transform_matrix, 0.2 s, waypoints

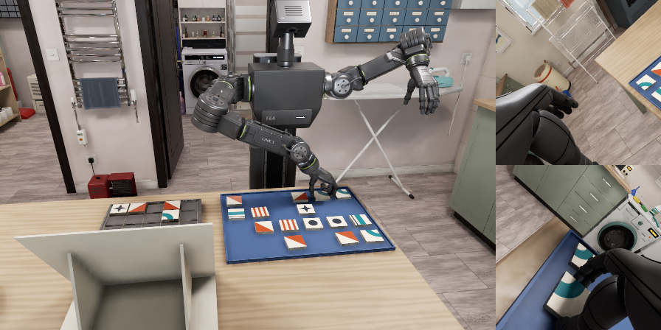R 388 72 878, 0 0 -100, 5 100 0, 46, tips 13 11 105, 20 69 105, 5 69 105, -8 34 51, -18 33 46. L 417 325 1187, 0 0 -100, -100 -1 0, 81, tips 13 10 103, 18 -89 104, 3 -90 105, -11 -90 102, -24 -88 86. Base. Camera 1355 -296 1475, -89 11 -44, 12 99 0
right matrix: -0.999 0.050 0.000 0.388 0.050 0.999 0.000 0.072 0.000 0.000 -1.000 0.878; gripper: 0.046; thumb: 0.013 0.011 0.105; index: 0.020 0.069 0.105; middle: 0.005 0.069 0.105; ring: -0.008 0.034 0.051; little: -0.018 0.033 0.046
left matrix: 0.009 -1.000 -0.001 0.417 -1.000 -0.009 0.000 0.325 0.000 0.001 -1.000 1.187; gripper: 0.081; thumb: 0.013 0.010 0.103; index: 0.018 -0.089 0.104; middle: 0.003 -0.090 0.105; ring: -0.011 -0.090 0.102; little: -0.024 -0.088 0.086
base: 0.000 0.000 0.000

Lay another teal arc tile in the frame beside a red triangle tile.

right matrix: -0.999 0.051 -0.001 0.391 0.051 0.999 -0.003 0.049 0.001 -0.003 -1.000 0.915; gripper: 0.031; thumb: 0.014 0.022 0.104; index: 0.020 0.064 0.105; middle: 0.005 0.062 0.104; ring: -0.008 0.034 0.048; little: -0.018 0.034 0.043
left matrix: 0.001 -1.000 -0.001 0.417 -1.000 -0.001 0.000 0.325 0.000 0.001 -1.000 1.187
base: 0.000 0.001 0.000
